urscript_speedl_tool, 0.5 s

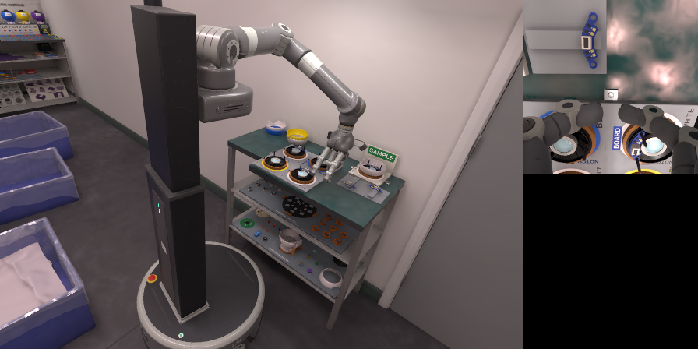R 365 604 1061, -2 100 -1, -67 -2 -74, 16, tips 0 -21 158, 30 124 157, 0 19 160, -30 124 157. Base. Camera 674, 5 53 85, 100 -9 0

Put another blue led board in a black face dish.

speedl(in_tool([0.127, -0.060, 0.028, 0.03, -0.01, 0.00]), a=5)
rq_move(228)
set_thumb([0.000, 0.000, 0.000])
set_index([0.000, 0.000, 0.000])
set_middle([0.000, 0.000, 0.000])
set_ring([0.000, 0.000, 0.000])
set_base([0.000, 0.000, 0.000])
